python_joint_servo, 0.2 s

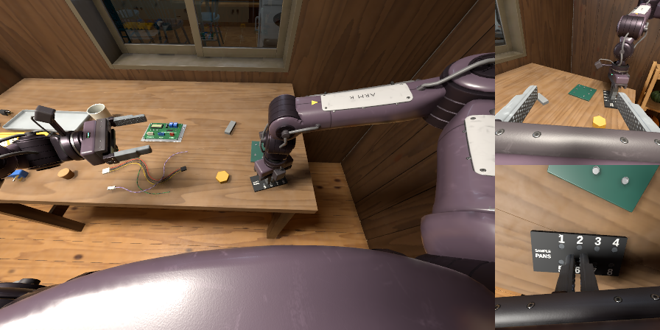R joints 101 32 -111 115 -73 2 -29, 399 -103 20, 0 0 -100, 36 -93 0, 7. L joints -14 61 27 112 -57 45 -133, 453 250 223, 34 -93 -11, -94 -34 -2, 110. Torso joints 644. Camera 125 -3 542, 55 -4 -84, -7 -100 0
right.servo_j([1.766, 0.563, -1.934, 2.012, -1.268, 0.040, -0.513])
right.gripper.move(0.007)
left.servo_j([-0.245, 1.057, 0.465, 1.948, -0.991, 0.785, -2.319])
left.gripper.move(0.110)
torso.move(0.644)

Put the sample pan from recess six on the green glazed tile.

right.servo_j([1.783, 0.562, -1.940, 2.018, -1.264, 0.053, -0.507])
right.gripper.move(0.008)
left.servo_j([-0.246, 1.057, 0.465, 1.947, -0.991, 0.785, -2.321])
torso.move(0.645)
